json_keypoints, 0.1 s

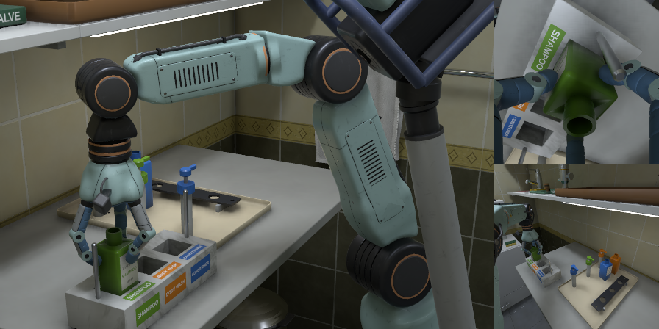R 438 145 965, 0 -1 -100, 87 -50 1, 44, tips 0 -26 143, 28 14 145, -29 14 145. Base. Camera 280 1102 1428, -4 -95 -32, -100 4 0
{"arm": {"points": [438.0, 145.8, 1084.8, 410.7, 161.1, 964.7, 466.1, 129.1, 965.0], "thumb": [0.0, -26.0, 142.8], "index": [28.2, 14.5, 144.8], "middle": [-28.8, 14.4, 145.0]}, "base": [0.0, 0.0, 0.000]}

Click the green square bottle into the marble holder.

{"arm": {"points": [439.8, 146.0, 1086.9, 419.2, 157.2, 966.7, 461.6, 132.7, 967.1], "thumb": [0.0, 2.0, 129.0], "index": [-12.6, -7.4, 118.4], "middle": [12.6, -7.3, 118.4]}, "base": [-0.2, 0.1, 0.000]}
